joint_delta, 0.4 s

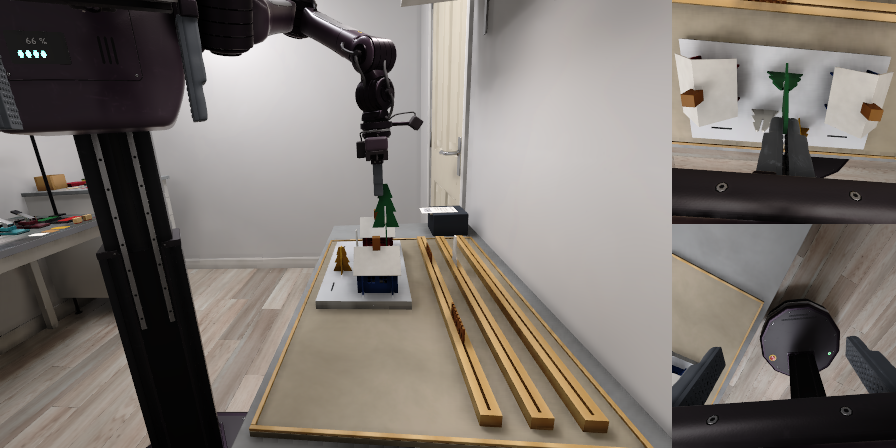R joints 144 -10 -133 96 -29 48 -158, 438 69 378, 0 0 -100, 0 -100 0, 110. L joints 66 138 -98 127 -60 0 -47, 115 516 214, 0 1 -100, 83 -56 0, 2. Torso joints 838. Base. Camera 739 104 349, -87 41 -27, 45 89 -7

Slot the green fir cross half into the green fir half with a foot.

R499500500500500500500500 L515476449481529472490498 B500500500
